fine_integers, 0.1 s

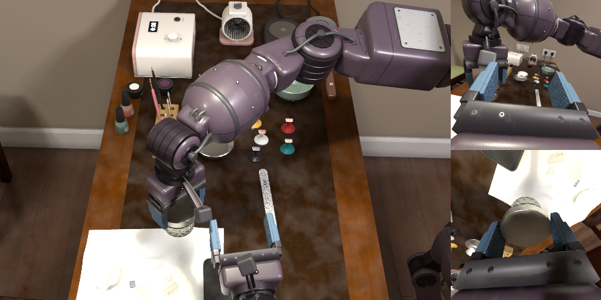R 886 66 136, 0 -1 -100, 74 67 -1, 73. L 771 163 214, 18 -95 26, -98 -19 -1, 82. Camera 806 760 1047, 0 -68 -73, -100 -2 2
88613,6576,13627,12752,28708,-197,7316,77095,16331,21358,11287,-9433,14806,8245

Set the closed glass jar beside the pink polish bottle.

90396,5894,9943,12728,28651,-159,6336,77059,16324,21406,11276,-9436,14810,8245
